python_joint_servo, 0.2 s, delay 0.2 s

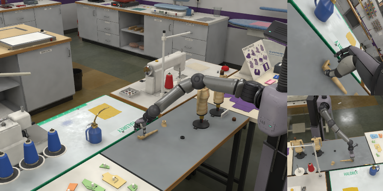R joints 100 60 31 59 76 39 -90, 494 -573 809, 0 0 -100, 34 -94 0, 34, tips 12 7 104, 13 72 105, 5 37 62, -8 34 55. Torso joints 778. Base. Camera 1228 788 1795, -44 -79 -43, -87 49 0
arm.servo_j([1.746, 1.049, 0.535, 1.035, 1.334, 0.683, -1.574])
arm.gripper.move(0.034)
arm.move_thumb(0.012, 0.007, 0.104)
arm.move_index(0.013, 0.072, 0.105)
arm.move_middle(0.005, 0.037, 0.062)
arm.move_ring(-0.008, 0.034, 0.055)
torso.move(0.778)
base.move(0.000, 0.000, 0.000)

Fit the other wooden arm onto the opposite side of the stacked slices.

arm.servo_j([1.665, 1.019, 0.547, 0.980, 1.359, 0.631, -1.570])
arm.gripper.move(0.028)
arm.move_thumb(0.012, 0.013, 0.104)
arm.move_index(0.013, 0.067, 0.105)
arm.move_middle(0.005, 0.037, 0.060)
